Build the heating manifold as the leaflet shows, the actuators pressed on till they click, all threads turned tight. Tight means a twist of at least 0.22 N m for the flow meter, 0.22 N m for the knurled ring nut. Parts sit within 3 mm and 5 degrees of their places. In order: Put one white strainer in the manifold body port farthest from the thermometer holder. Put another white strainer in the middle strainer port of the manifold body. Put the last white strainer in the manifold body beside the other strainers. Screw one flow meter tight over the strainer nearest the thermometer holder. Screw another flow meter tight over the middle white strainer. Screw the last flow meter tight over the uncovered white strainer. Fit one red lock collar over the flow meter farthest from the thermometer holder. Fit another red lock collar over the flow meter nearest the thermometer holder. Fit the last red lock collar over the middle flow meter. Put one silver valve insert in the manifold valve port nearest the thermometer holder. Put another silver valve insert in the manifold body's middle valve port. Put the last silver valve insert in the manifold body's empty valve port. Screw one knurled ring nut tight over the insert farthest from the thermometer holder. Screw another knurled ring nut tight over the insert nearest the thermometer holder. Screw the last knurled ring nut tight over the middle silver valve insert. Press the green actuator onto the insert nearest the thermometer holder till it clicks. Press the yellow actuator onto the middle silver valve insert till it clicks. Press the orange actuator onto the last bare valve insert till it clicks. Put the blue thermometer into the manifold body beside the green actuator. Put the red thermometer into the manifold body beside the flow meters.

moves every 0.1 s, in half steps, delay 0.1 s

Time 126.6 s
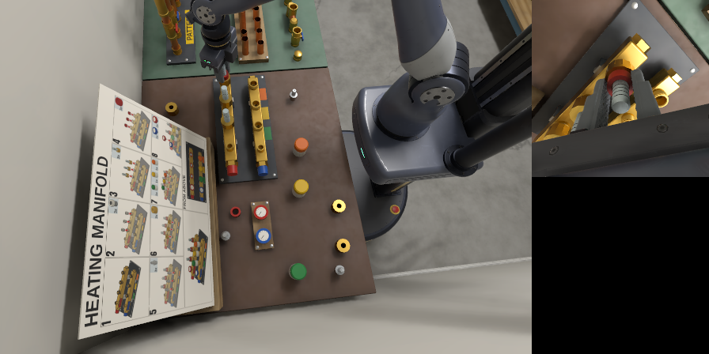C572 R472672381499600500540501592028e540564368

hold
hold
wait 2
R502482500
R500460500
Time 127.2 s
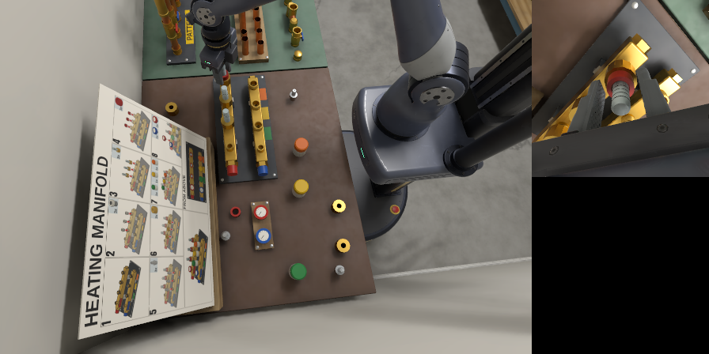C572 R473672381500600500540500592039e540563367

R496428498500494500500
R490408493500488500500
R477416481500484500500
R458446468500480500500
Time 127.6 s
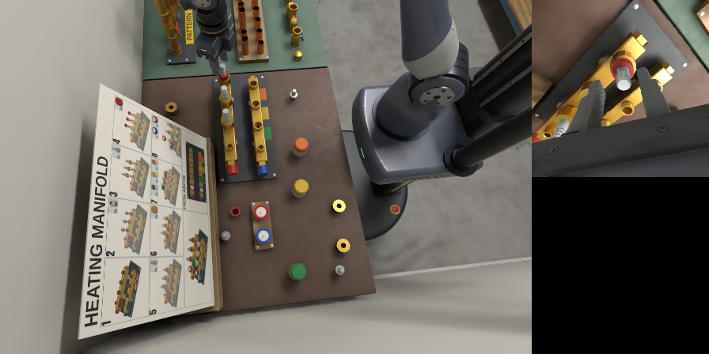C572 R471656380499600500535501594039e545559365

R435494451500474498500
R419532440500468500507
R415556436500466500500
R417562436500464500500
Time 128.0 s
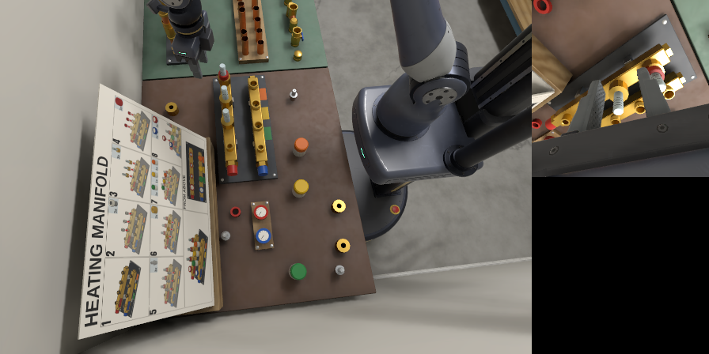C572 R456657369500600500515500599046e532569361

R417570436500462500500
R421574440500462502500
R423582444498464502500
R431586449498470502500
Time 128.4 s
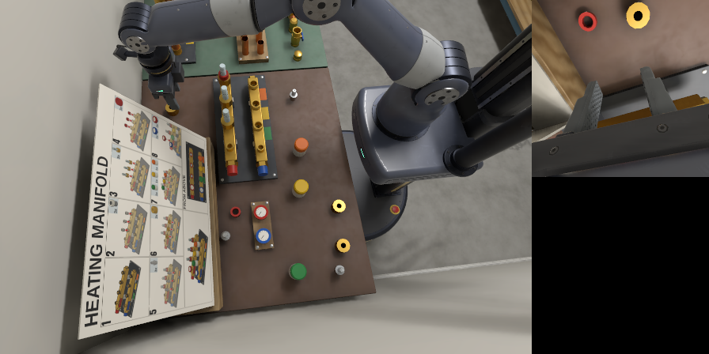C572 R438672355501600500487500599046e517591355

R450586462500478502500
R469580478500484502500
R486560491
R496538498
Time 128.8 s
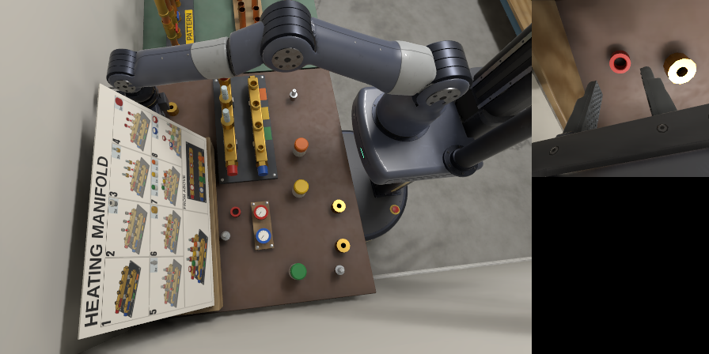C572 R429690348500600500472500596046e510610352

R500518500
hold
hold
R504512504
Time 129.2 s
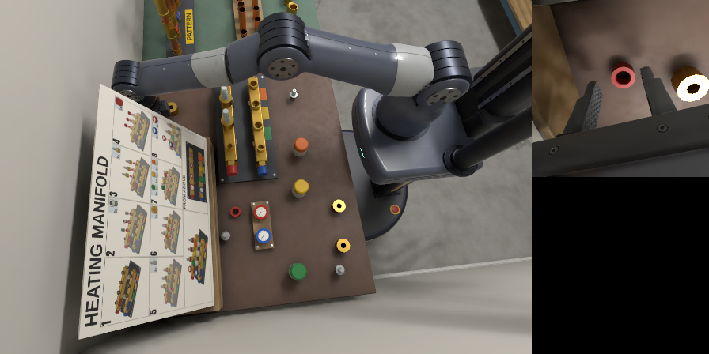C572 R428693348500600500472500596046e510611352

R506524506
R504524506
R502516502500500500477
R502510500
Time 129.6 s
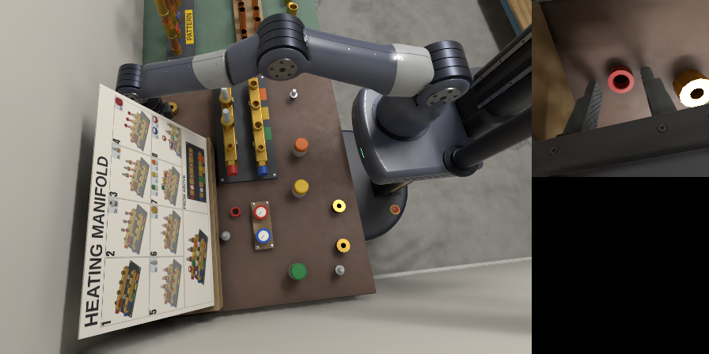C572 R429698348500600500472500596045e509613352

R502506500
hold
hold
R502486502
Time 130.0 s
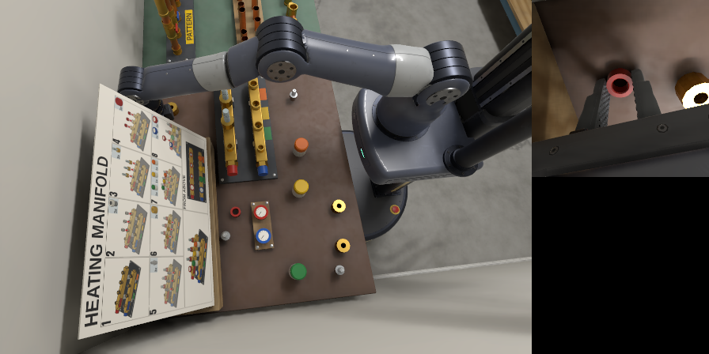C572 R429699348500600500472500596027e509613352

R504466504
R511434513
R521410521
R533394526
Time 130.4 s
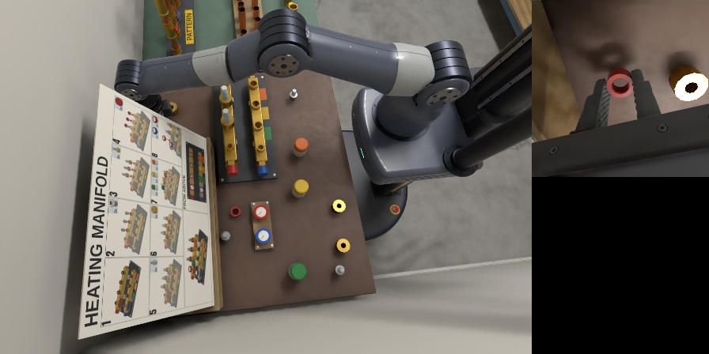C572 R430690350500600500472500596027e512603353

R545396528
R566408531
R586422530
R599438517
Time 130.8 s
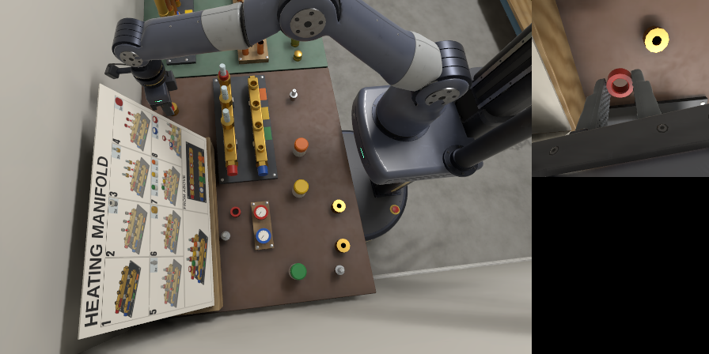C572 R441669356499600500472500596027e524579356

R604448503
R607456481
R600466461
R586476452
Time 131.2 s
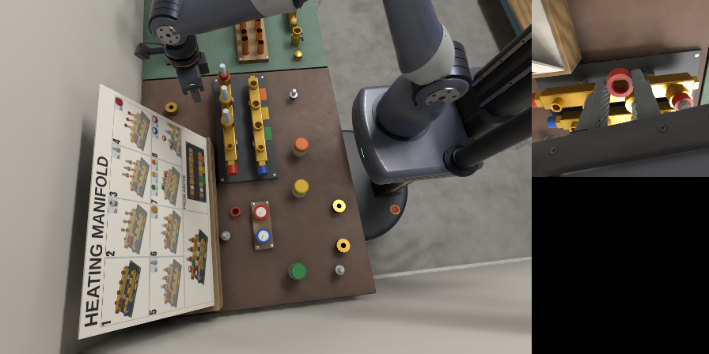C572 R463659355499600500472500596027e542561355

R570486454
R546498468
R525504483
R510506494
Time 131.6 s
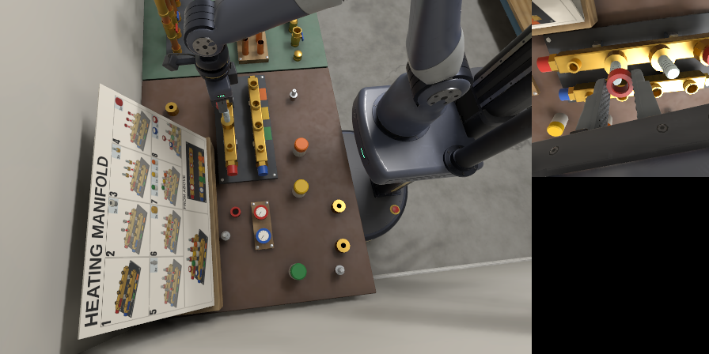C572 R476657347500600500472500596027e549555352

R504502498
hold
hold
R500506502
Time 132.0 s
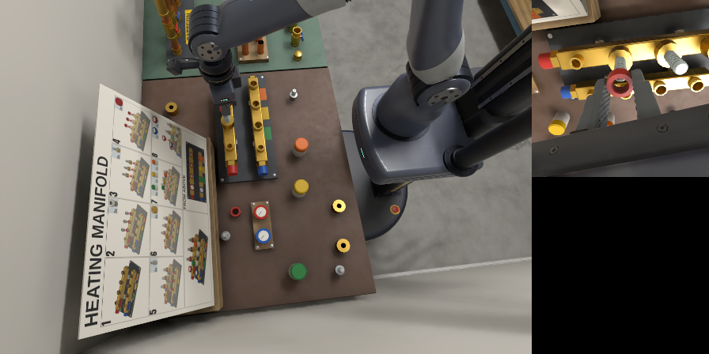C572 R477657346500600500472500596027e549555352

R500516502
R502524502
R502530502
R502542500
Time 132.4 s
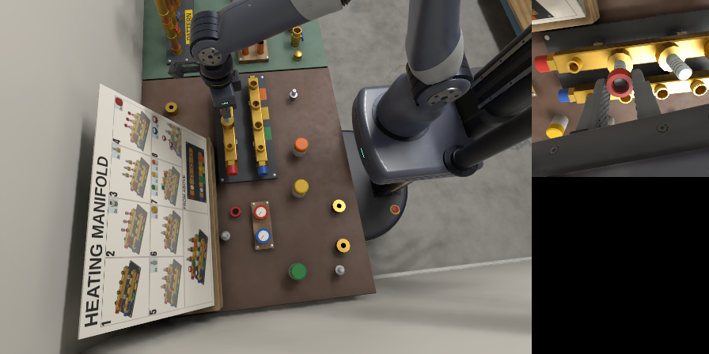C572 R477662346500600500472500596027e547557352

R502552500
R500542500
R502530502
R502514502
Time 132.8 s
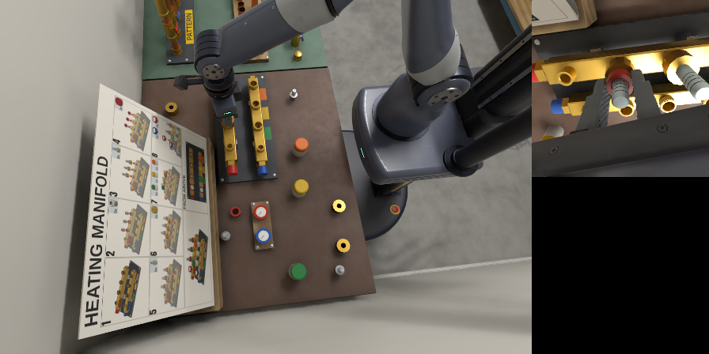C572 R477671346500600500472500596027e543560351

R502504502500498500500
hold
hold
R500502500500500500512
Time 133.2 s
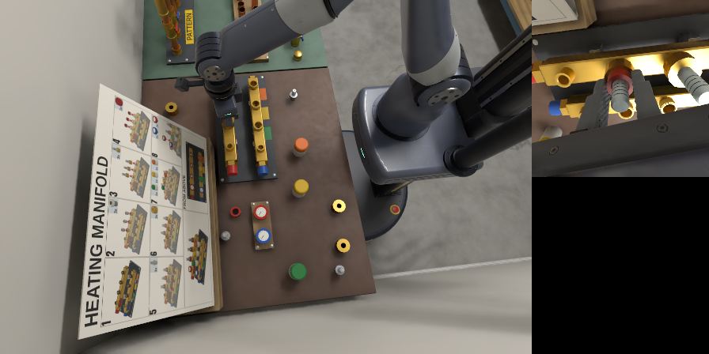C572 R477671346500600500471500596027e542560351

hold
hold
R502498502
hold
hold
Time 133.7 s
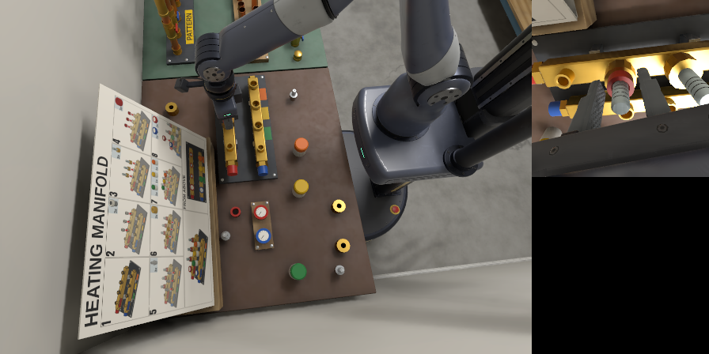C572 R477672346500600500471500596039e542560351

hold
R502480500
R502458500
R502426494
R501408486498502502500
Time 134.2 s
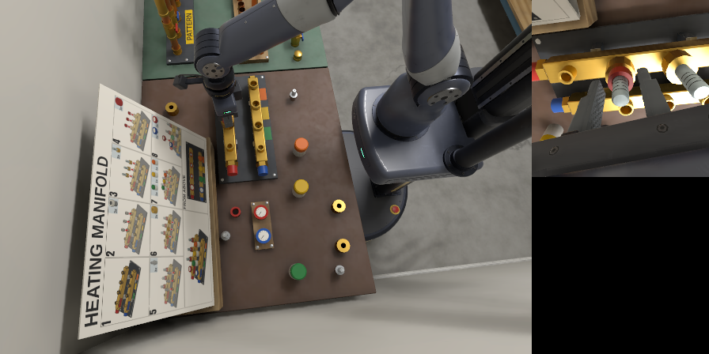C572 R477666346500600500471500596039e547557351

R504420464498502504500
R509452439500500504500
R512494413500500504500
R513532395498500506507
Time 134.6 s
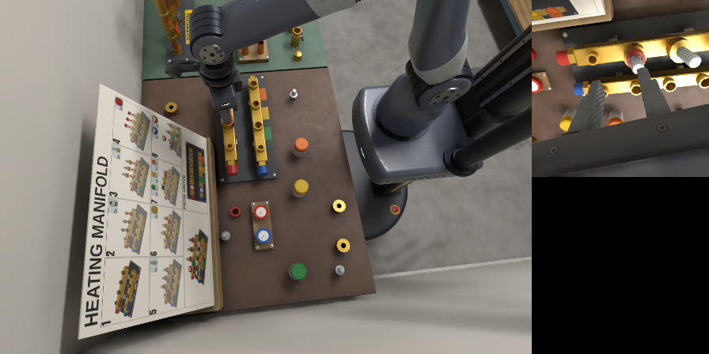C572 R478652336497600500472500596039e553553347

R515556391496500508500
R515562391496502508500
R515566393496502508500
R515570397496500506500
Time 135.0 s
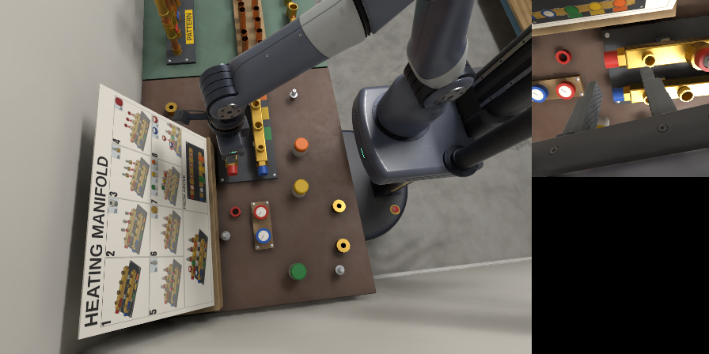C572 R481664312492600498473500596046e549557336

R513578403498500506500
R512582413498500506500
R509584435496500506500
R506580460
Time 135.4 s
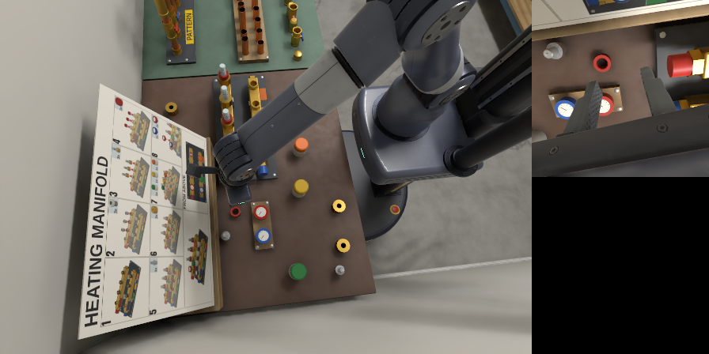C572 R483681292488599497473499596046e543567323

R503558482
R502534494
R500516502
hold
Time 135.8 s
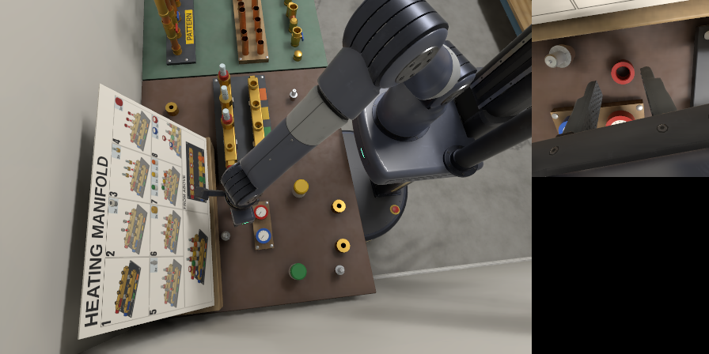C572 R484693288487599496473500596046e539572320

R502498502
hold
R502500502
R498512504
R496524506
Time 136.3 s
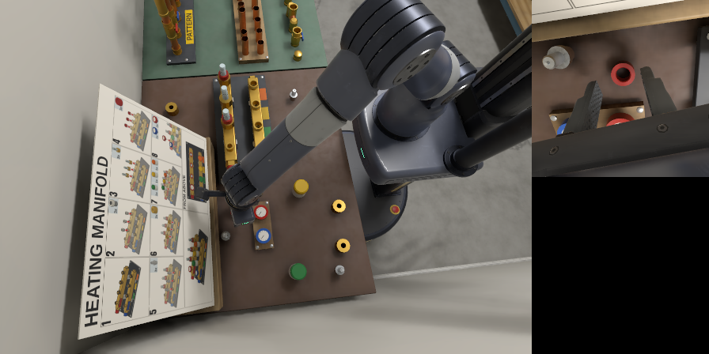C572 R484693288487599496473500596046e539573319

R498524504
R500518502500502500477
R502512502
R502506502
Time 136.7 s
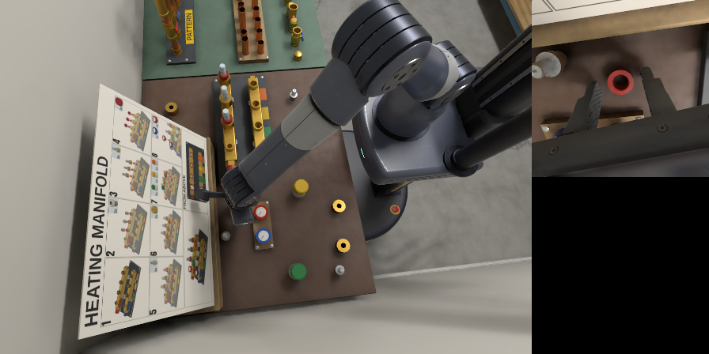C572 R483698288487599496474500597036e537575318

hold
hold
R502484502
R502464502
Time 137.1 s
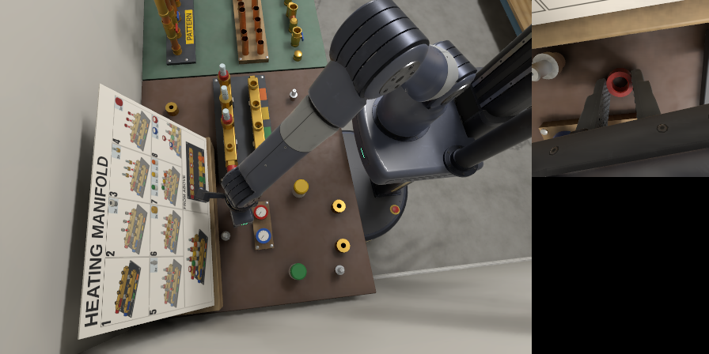C572 R483699288487599496474500597027e537575319

R500434506
R499410514
R498396530
R496398548
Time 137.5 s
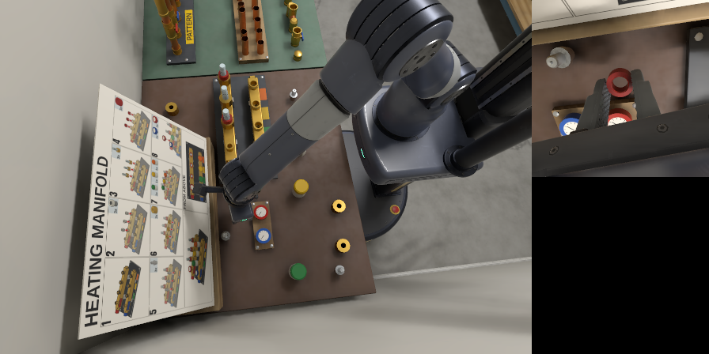C572 R483683290487599496474500597027e544565325

R494414574
R491434593
R489446605
R489456609
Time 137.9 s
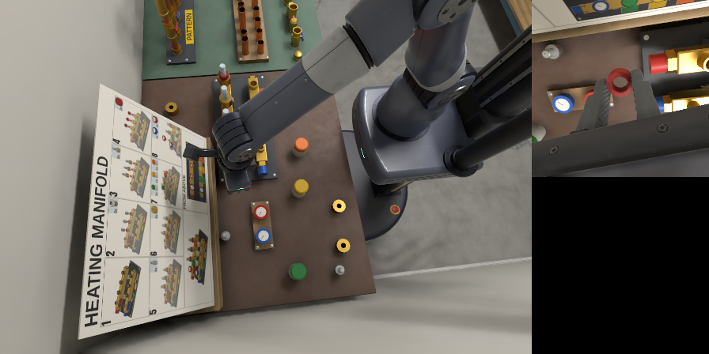C572 R481666307487599496474501597027e551556337

R490460615
R490464613
R490466613
R488468615
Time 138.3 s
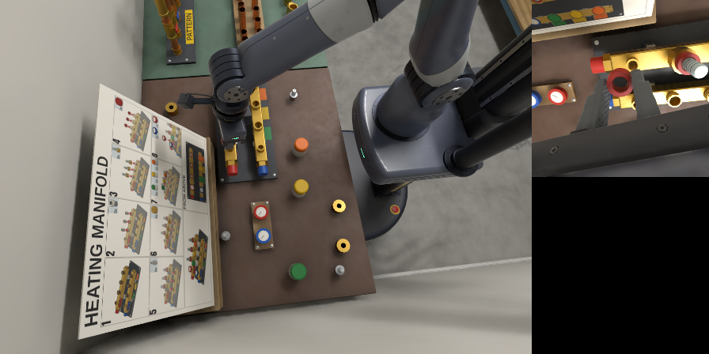C572 R478658331487599496474500596027e555552348

R488474613
R488480613
R491494597
R494508576
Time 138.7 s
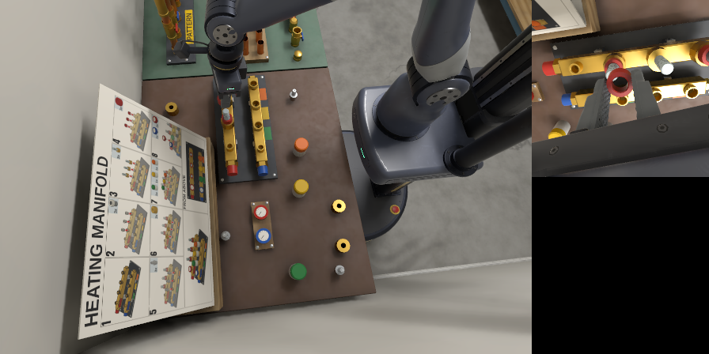C572 R476653355487599496474500597027e556552357

R496518548
R499522520500500500500
R500514504
hold
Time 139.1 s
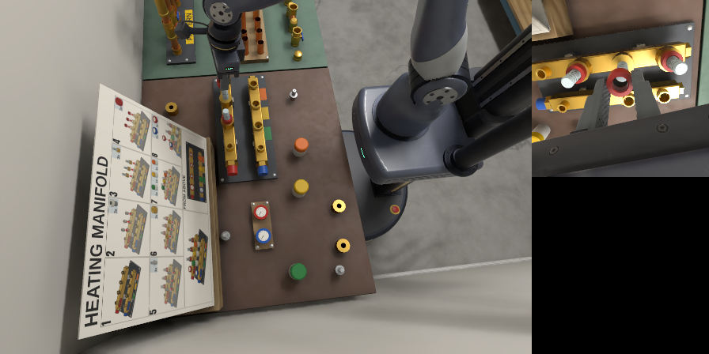C572 R475657363487599496474500596027e553553359

hold
R502508500
R502516500
R502524500
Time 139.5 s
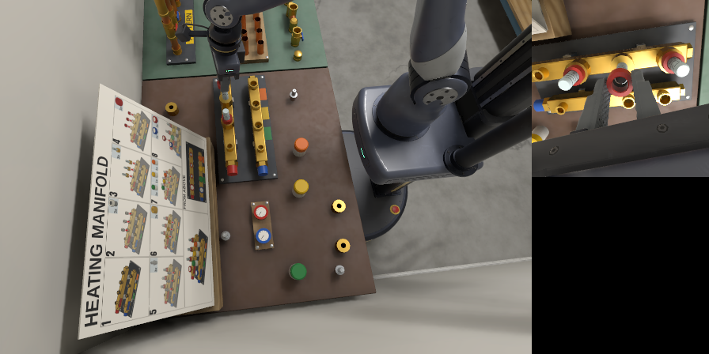C572 R475659363487599496474500596027e552554359

R502530500
R502542502
R502548500
R502544500
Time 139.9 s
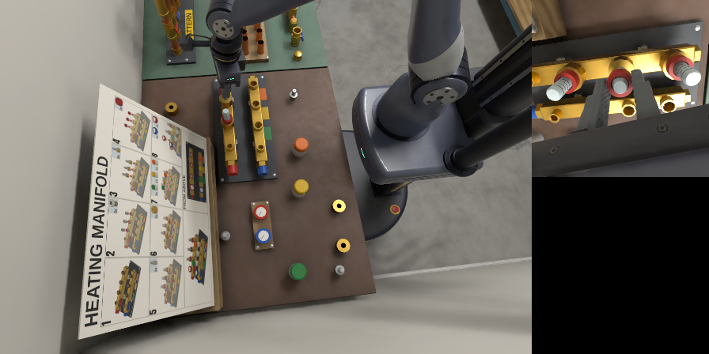C572 R475667364487599496474500597027e548556360

R502530500
R502514500
hold
hold
R502504500500500500513
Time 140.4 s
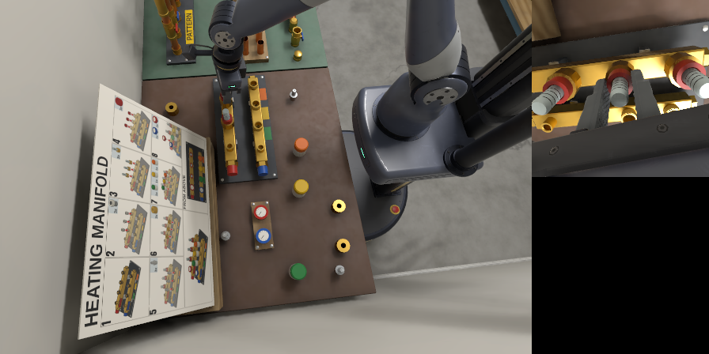C572 R475671363487599496474500597027e546558360

hold
hold
hold
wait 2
R500480502500500500495
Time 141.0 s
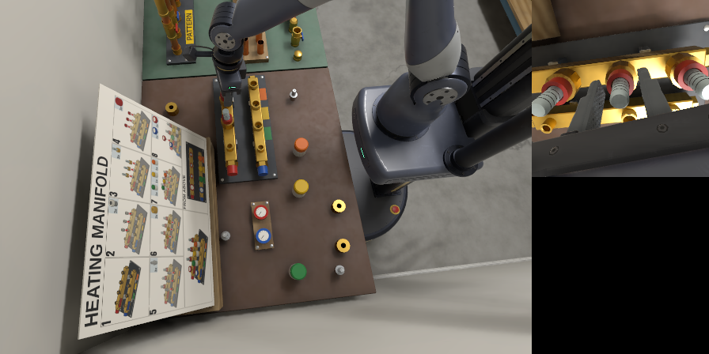C572 R475672363487599496474500596040e546558360

R500460500
R502428494
R503408484
R504412460500502500500
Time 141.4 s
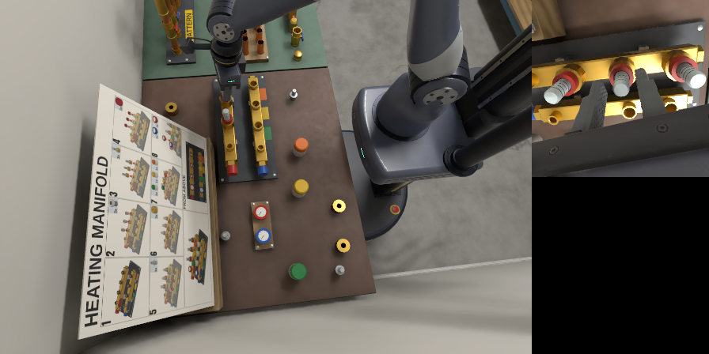C572 R475661362487599496474500596035e553553359

R505438432500504498500
R503472404500506498500
R504506388500506498500
R506524382500506498500
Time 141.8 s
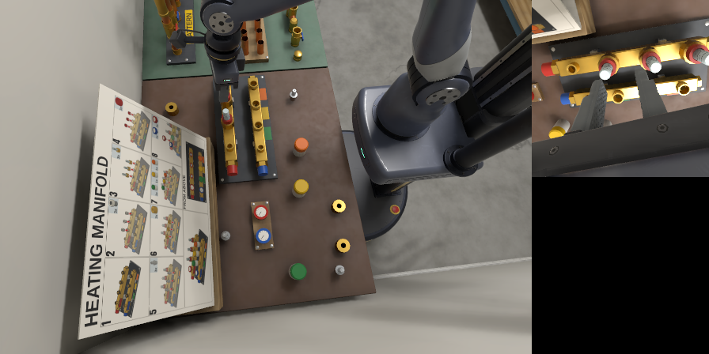C572 R476650346487599497477500597035e556551351

R506530382500506498500
R506534382500506498500
R506536384500506498500
R506536384500506498500
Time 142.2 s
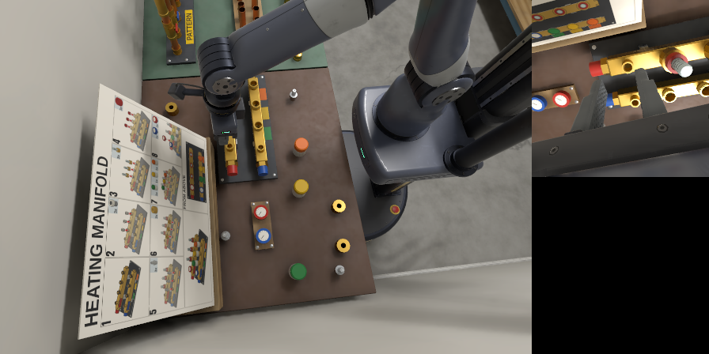C572 R477657320489599498481500598035e551555340

R506536384500506498500
R506540386
R506544388498504500500
R507546392498506500500
